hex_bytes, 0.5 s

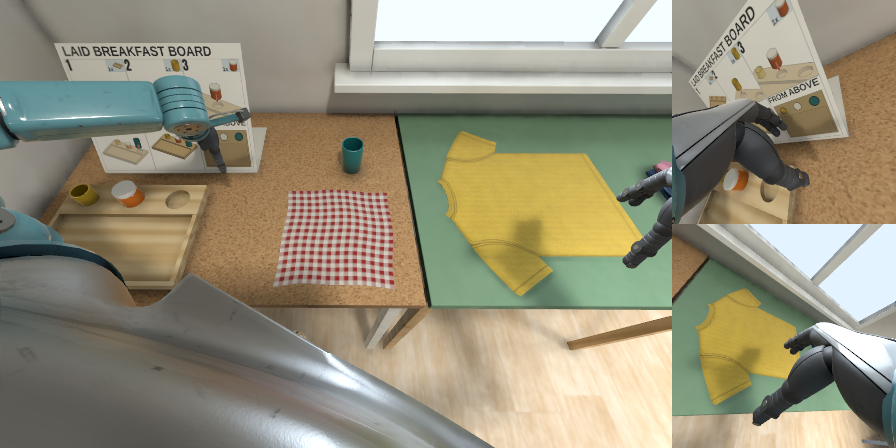R 418 330 208, 0 100 0, 47 0 88, 96, tips 15 -12 123, 21 106 124, 4 106 125. L -280 452 478, 0 100 2, 56 2 -83, 74, tips 15 -2 124, 21 -91 125, 4 -91 125. Base. Head 28 57. Camera 571, 0 84 54, 100 0 0

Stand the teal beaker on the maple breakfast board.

800800800800800800000800800800800800800800800800DB0A307FD7E47EC8CC3AD800800800800800800800800800800800800800800
